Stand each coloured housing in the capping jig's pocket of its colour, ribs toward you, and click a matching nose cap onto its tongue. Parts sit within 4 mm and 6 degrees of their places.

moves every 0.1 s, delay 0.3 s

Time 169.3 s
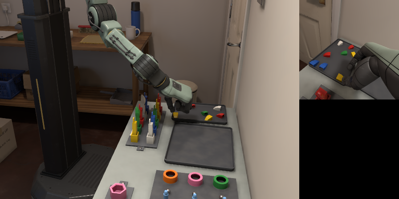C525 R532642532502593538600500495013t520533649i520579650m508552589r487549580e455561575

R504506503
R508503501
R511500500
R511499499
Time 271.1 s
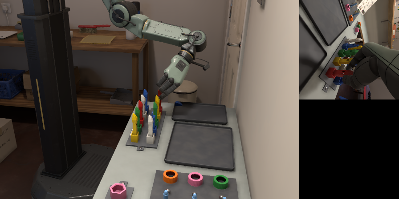C525 R515631541442581511479498402007t520537648i521572650m509554576r486552568e474562598

hold
hold
hold
hold
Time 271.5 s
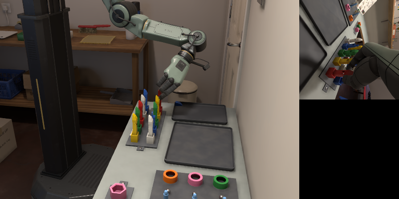C525 R515631541442581511479498402007t520537648i521572650m509554576r486552568e474562598

hold
hold
hold
hold
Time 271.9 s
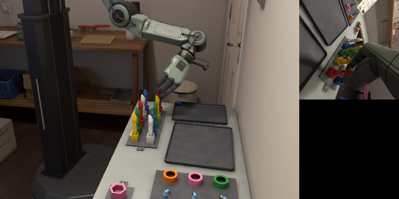C525 R515631541442581511479498402007t520537648i521572650m509554576r486552568e474562598

hold
hold
hold
hold
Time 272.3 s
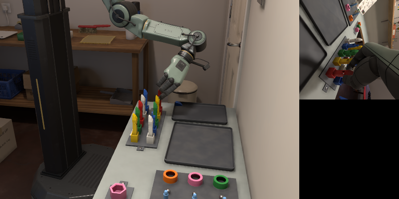C525 R515631541442581511479498402007t520537648i521572650m509554576r486552568e474562598

hold
hold
hold
hold
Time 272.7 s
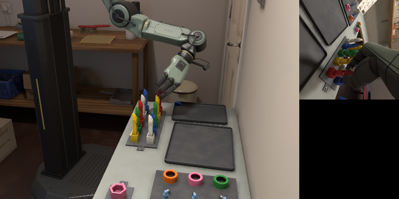C525 R515631541442581511479498402007t520537648i521572650m509554576r486552568e474562598

hold
hold
hold
hold
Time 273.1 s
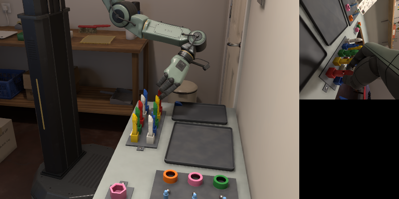C525 R515631541442581511479498402007t520537648i521572650m509554576r486552568e474562598

hold
hold
hold
hold
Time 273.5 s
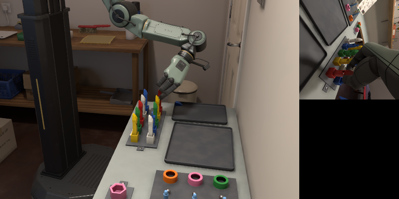C525 R515631541442581511479498402007t520537648i521572650m509554576r486552568e474562598

hold
hold
hold
hold
R500500500500500499500t500504499i501496499
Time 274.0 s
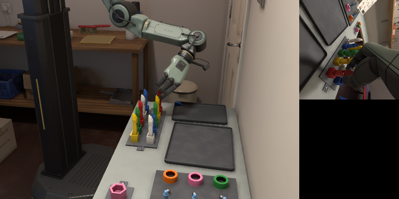C525 R515631541442581511479498402007t520537648i521572650m509554576r486552568e474562598

R500500500499500498500t500501500i500499500
Rt500499500i500501500
R500500500500500499500
Rt500499500i500501500
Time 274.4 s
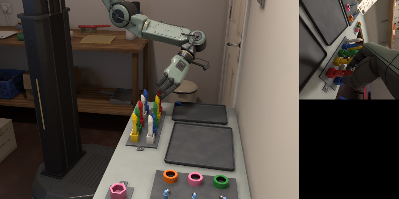C525 R515631541443581511479498402007t520537648i521573650m509554576r486552568e473563599

Rt500499500i500501500
Rt500497500i499503500
R500498500
R500492500500500501500i499503500m500500502r500498504
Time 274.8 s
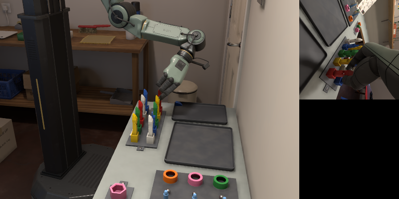C525 R515631541444582510479498402010t520536648i521574650m509554576r486552568e473563599

R500486501500499502500t500500501i500502500m499498508r500497507
R501484505499494499500t500501500m499499505r500497508
R502485508498489495500i500501500m499499508r500499507
R502486511497486493500m500500506r500500505
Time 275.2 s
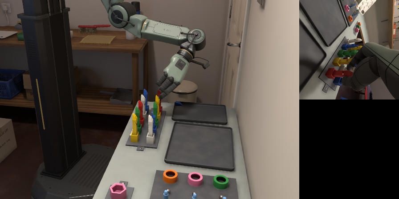C525 R515629541443582510480498402014t520533648i520578650m509554577r486550570e473563599

R503493516497482490500m500500506
R504502520497478487500
R505509523497475486500i500498499m500500502r500500501
R505515525498473484500t500504500i501494499m500500501r501500500
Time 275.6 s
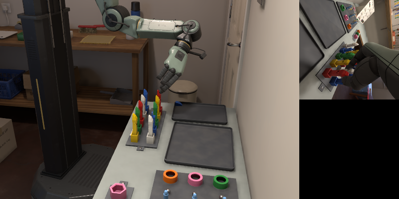C525 R517623545450586498497496400013t520534648i521579650m508552587r486549578e459571607

R505519526500473483500t500501500i500499500m500500501r500500501
R505519524502474484500t500504499i500496499m500500499r500500499
R506518523503475485500t499499500i499502500m500500501r500500501
R506518522504477485500
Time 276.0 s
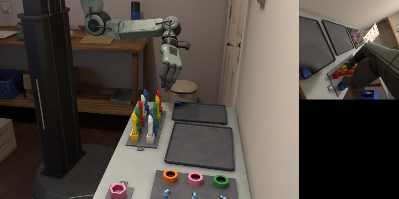C525 R520628554475595480534489407009t520536648i521576650m508552589r487549579e434577617

R505517520505478485500t500498501m500500501r500500501
R504514515504483488500
R502512509503489493500
R501509504502494496500
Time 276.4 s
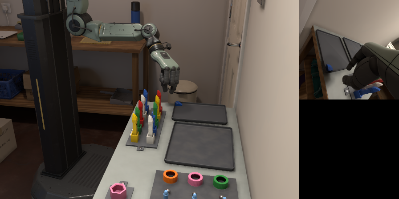C525 R524636565503598480563483424010t519536648i521577650m508552590r487549580e416577622

hold
hold
R500500501
hold
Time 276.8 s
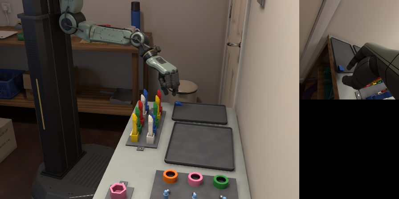C525 R525640568515598485572479434011t520535649i521577650m508552590r487549580e412576624

hold
hold
R501507499
R501514499
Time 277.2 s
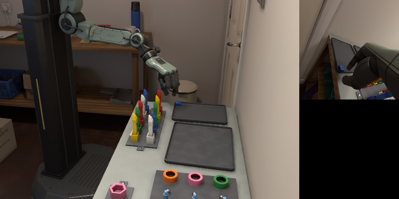C525 R525640568515598485572479434011t520535649i521577650m508552590r487549580e412576624

R500515500501501500500
R500513500
R503508499500500500500
R507502498
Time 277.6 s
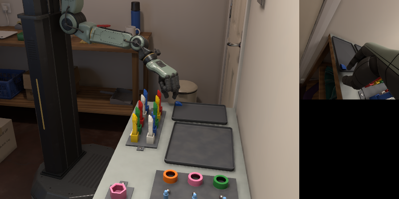C525 R525645568515598486571479433011t520535649i521577650m508552590r487549580e413576624

R509500498
R509499498
R508499498
R508499498
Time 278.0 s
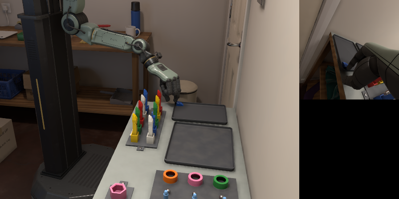C525 R528647568515598486571479433011t520535649i521577650m508552590r487549580e416577622

R505497499
R501495500
hold
hold
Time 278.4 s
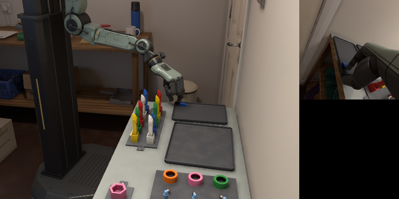C525 R531646567515598486571479433011t520535649i521577650m508552590r487549580e419577621

hold
hold
R500492500500498500500t500498500i500502500
R500485500500496501500
R501487499500491502500
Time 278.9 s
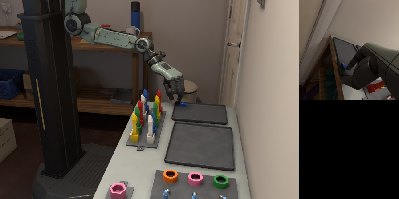C525 R531645567515598486571479433011t520535649i521577650m508552590r487549580e419577621

R502492498499485502500
R502493498499483502500
R502494498499483502500
R502497498499483502500
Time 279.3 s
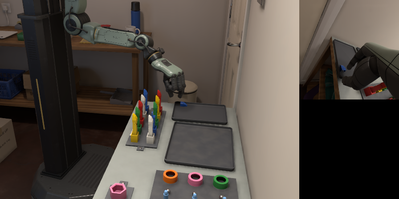C525 R531640567515598487578481441013t519533649i521579650m508552590r487549580e418577622

R502498498499482503500
R502498498499482503500
R503498497499481502500
R503499497498478502500
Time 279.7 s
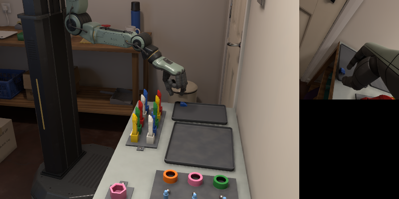C525 R532638566514598489592483464013t519533649i521579650m508552590r487549580e421577621

R503499497497477503500
R503499497497475503500
R504499497497472502500
R505499496496469502500
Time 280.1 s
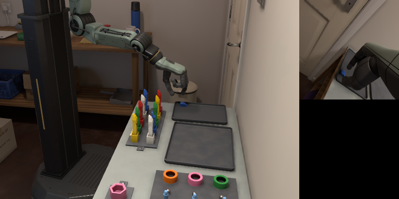C525 R533638565514599491599486495013t519533649i521579650m508552590r487549580e427577617

R505500496495467502500
R504500496495466502500
R504500496495466501500
R504500496495466500500
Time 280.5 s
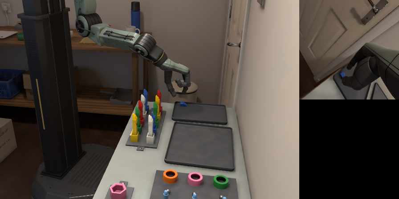C525 R535637564515598491591490540013t519533649i521579650m508552590r487549580e438576607

R503502495495466500500
R503504495495467499500
R504506496496471499500
R503508498497478499500
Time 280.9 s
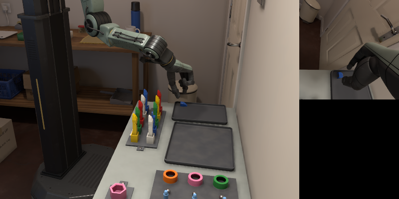C525 R537637562520598491559495581013t519533649i521579650m508552590r487549580e451571595

R501508498498485499500
R500507499499492500500
hold
hold
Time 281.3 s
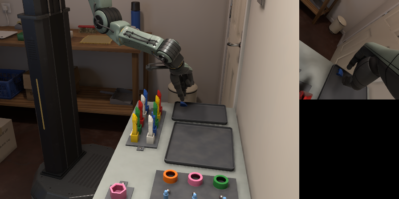C525 R539641561525597495522499597013t519533649i521579650m508552590r487549580e460566588

R500500500500500500500
R500500500
hold
R500502500
R500506500500501500500
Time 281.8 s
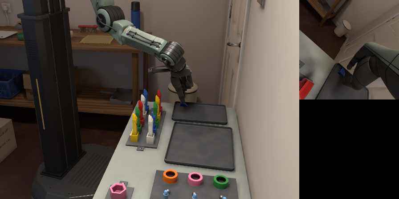C525 R539642560525597496518500598013t519533649i521579650m508552590r487549580e461565587

R500508500
R500508500500501500500
R500506498
R499503494
R498501492
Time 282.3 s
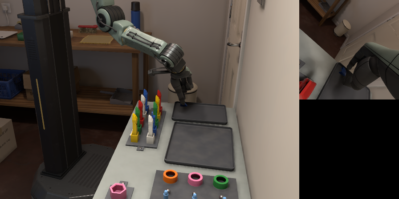C525 R539644560525597496519500598013t519533649i521579650m508552590r487549580e461565587

R498500490
R498500490
R498500491
R498500494
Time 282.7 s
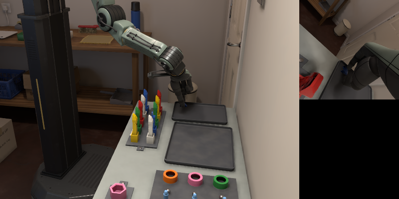C525 R538646558525597495519500598013t519533649i521579650m508552590r487549580e463563584

hold
Ri499500501
hold
hold
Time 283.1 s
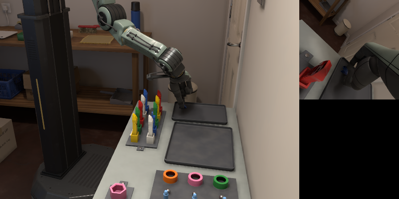C525 R537646554525597496519500598013t519533649i521579650m508552590r487549580e463562582

hold
hold
R500500504
R499499507500501500500i500499499
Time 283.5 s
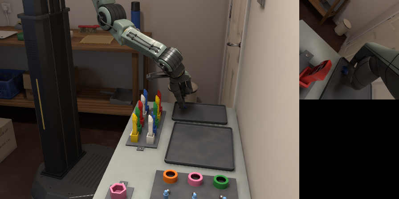C525 R537646554525597495519500598013t519533649i520579651m508552590r487549580e463562582

R498499509500502500500
R498500508
R499503504i500501500
R500506501
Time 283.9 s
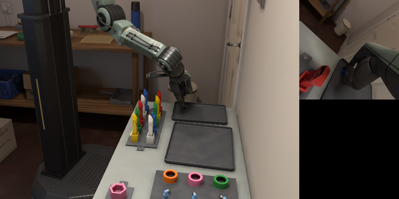C525 R537645557525597495521500598013t519533649i520578650m508552590r487549580e461564585

R501506500
R500506500t500502500i500499500
Rt500505500i500496500
R500502500t500505500
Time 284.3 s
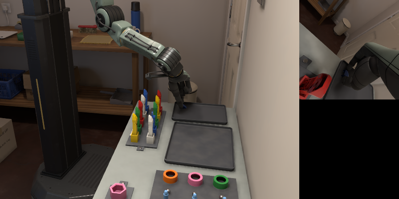C525 R537647558525597495521500598013t519533649i521578650m508552590r487549580e461564585

R500501500t500505500i500496500
Rt500505500i500496500
Rt500503499i500497499m500500499r500500499
Rt501506498i501494498m500500497r500500497
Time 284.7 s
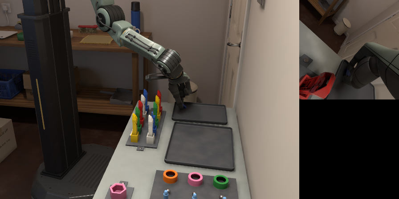C525 R537648558525597495521500598007t519538649i521575650m508552590r487549580e461564585

R500499500t501509497i501490497m500499496r500500496
R501492500499502500500t501508498i501492498m500500496
R502485500499506500500t501504499i501495499m500500496r500500497
R504485501500515500500t501503499i501497499m500500496r500500497
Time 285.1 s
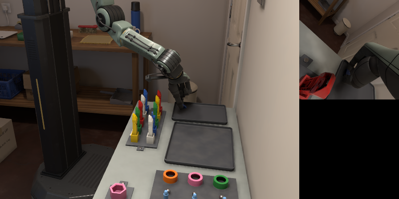C525 R537648558525597495521500598005t519539649i521574650m508552587r487549577e461564585

R508488502500525500500m500500496r500500497
R512493502500532500500t500505499i500496499m500500497r500501497
R515497502500535499500i500495499m500501497r500501497
R516500502500535499500t501507498i501494498m500501497r500501497
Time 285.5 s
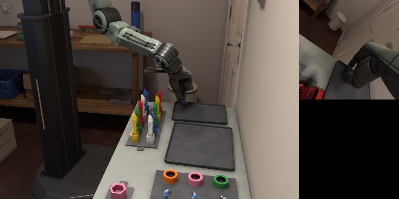C525 R539642558523597489543501590006t520538649i521574650m508552582r487549574e455569591

R516501501500533499500t501508498i501492498m500500497r500501497
R515501500499531499500t501509497i501491497m500501497
R514502501499528499500r500501498
R513502501499526499500t501509498m500501498
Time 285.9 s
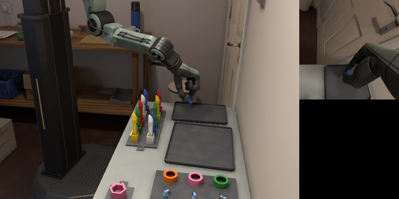C525 R545642558514597479582500557006t520539648i521574650m508553579r487550570e448573601

R513502500499524499500r500501499
R512502500500523500500
R511502500500522500500
R511503500499521500500
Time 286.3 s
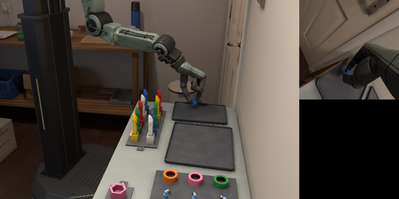C525 R551642558505597475598500519006t519539648i521574649m508554576r487551568e446574606

R511504501499521500500
R510505500499520499500
R508506500499516499500
R506508500500512500500
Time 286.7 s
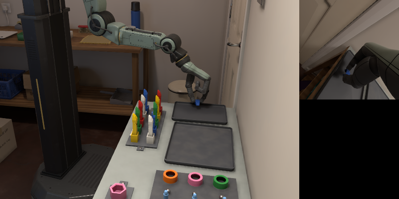C525 R555644558496597475599501485006t519539649i521574649m508554576r487552568e450573608

R503509500500506500500
R501508500t501507498i501493498
R499505500501500500500t500502499i500498499
R499501500502500499500t500499500i500501500
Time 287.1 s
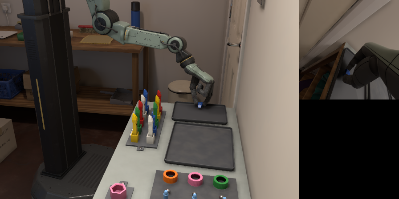C525 R558647558492597476595500468006t519539649i521574649m508554576r487552568e454572608

hold
R500500500501500500500t500499500i500501500
R500500499504500499500t500499500
R499500498507500498500t500497500i499503500
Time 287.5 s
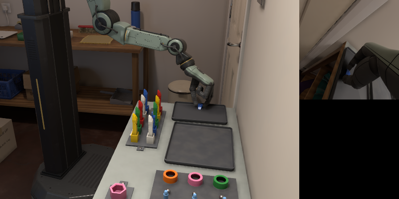C525 R557648558493597477595500467008t519537649i521575650m508554576r487552568e454572608

R498500497513500496500
R498499496519500493500
R498500495521500492500
R499500494522500492500t500499500m500499503r500499503
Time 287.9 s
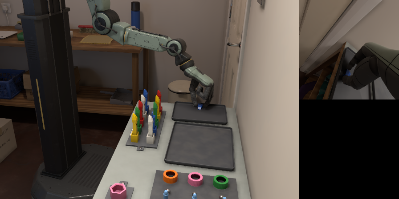C525 R557648558496599489595501468012t519535649i521578650m508554576r487552568e454572605

R499500495522500492500m500499507r500498507
R498500495522500492500m500500506r500497508
R498501495523500492500m500500503r500498507
R499501496522501493500m500500503
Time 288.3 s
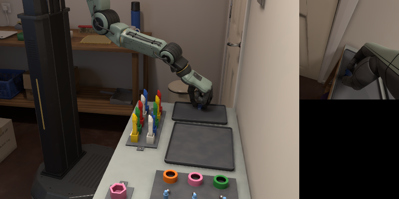C525 R557648557507597522595500468013t519534649i520579650m508553579r487550571e455570598

R499500497516501495500r500500502
R500500498509500496500r500500502
Rm499500503
hold
